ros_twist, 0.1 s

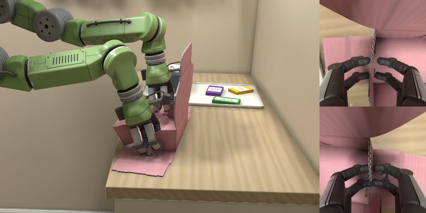R 567 -128 8, 36 7 -93, 0 -100 -7, 0, tips 18 -8 130, 18 6 130, -18 5 129, -18 -5 128. L 581 91 31, 20 -3 -98, -14 -99 0, 13, tips 18 16 131, 18 -13 131, -18 -14 131, -18 13 131. Base. Camera 643 -1129 481, -6 94 -34, 100 7 3

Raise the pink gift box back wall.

right_twist: {linear: {x: 0.000, y: 0.000, z: 0.000}, angular: {x: 0.00, y: 0.00, z: 0.00}}
right_gripper: {position: 0.000}
right_thumb: {thumb_x: 0.000, thumb_y: 0.000, thumb_z: 0.000}
right_index: {index_x: 0.000, index_y: 0.000, index_z: 0.000}
right_middle: {middle_x: 0.000, middle_y: 0.000, middle_z: 0.000}
right_ring: {ring_x: 0.000, ring_y: 0.000, ring_z: 0.000}
left_twist: {linear: {x: -0.005, y: -0.006, z: 0.000}, angular: {x: 0.00, y: 0.00, z: 0.00}}
left_gripper: {position: 0.007}
left_thumb: {thumb_x: 0.000, thumb_y: -0.013, thumb_z: 0.000}
left_index: {index_x: 0.000, index_y: 0.000, index_z: 0.000}
left_middle: {middle_x: 0.000, middle_y: 0.000, middle_z: 0.000}
left_ring: {ring_x: 0.000, ring_y: 0.000, ring_z: 0.000}
cmd_vel: {linear: {x: 0.000, y: 0.000}, angular: {z: 0.00}}
